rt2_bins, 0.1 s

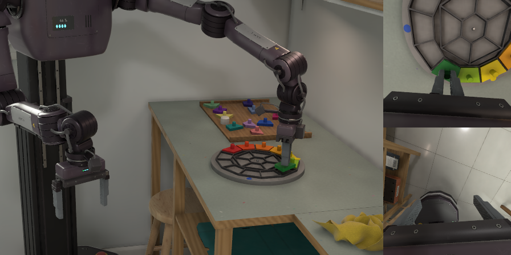R 481 -167 811, 0 0 -100, 0 -100 0, 110. L 592 436 833, 0 0 -100, -51 86 0, 12. Base. Camera 1632 -748 1465, -74 59 -33, 61 79 3

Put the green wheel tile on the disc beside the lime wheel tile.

0 128 128 128 128 128 128 0 128 128 126 128 128 128 254 128 128 128
